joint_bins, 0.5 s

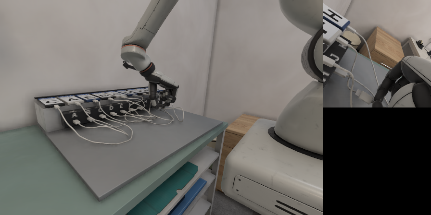R joints -5 32 106 -65 78 112, 564 -110 52, -4 -8 -100, -22 -97 8, 0, tips 25 60 155, 27 77 156, 9 63 91, -14 60 81, -31 59 74. Torso joints 507. Base. Camera 123 427 254, 62 -74 -27, -76 -65 5

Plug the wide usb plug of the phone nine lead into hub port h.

127 144 106 126 126 119 0 128 130 127 128 127 127 128 128 129 128 127 130 129 127 129 128 128 128 128
